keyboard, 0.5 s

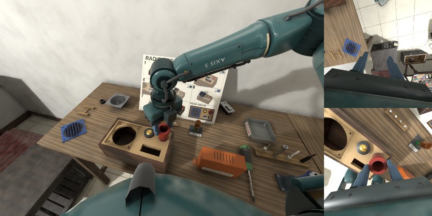R 5 359 262, 1 100 0, 83 -1 56, 48. L -474 258 167, 0 100 0, -65 0 -76, 52. Base. Head -7 45. Camera 1321, 0 71 71, 100 0 0

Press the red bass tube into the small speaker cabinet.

R> f22 x10
